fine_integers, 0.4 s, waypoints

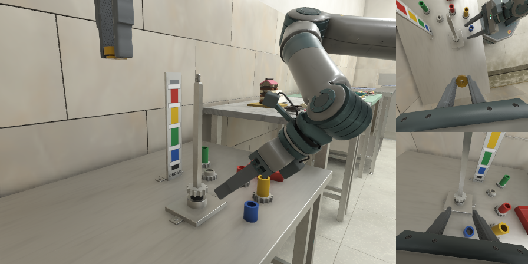R 562 131 83, 70 -11 -70, -16 -99 0, 66. L 680 325 353, 0 0 -100, -97 23 0, 33. Base. Camera 385 588 318, 49 -84 -23, -86 -50 1
56178,13096,8265,28364,-2283,11799,6555,68013,32456,35348,-19536,24581,42,3282,0,0,0

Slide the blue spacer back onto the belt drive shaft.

52227,10465,8049,28247,-2662,11732,6555,68049,32412,35392,-19533,24581,45,88,2,-2,1
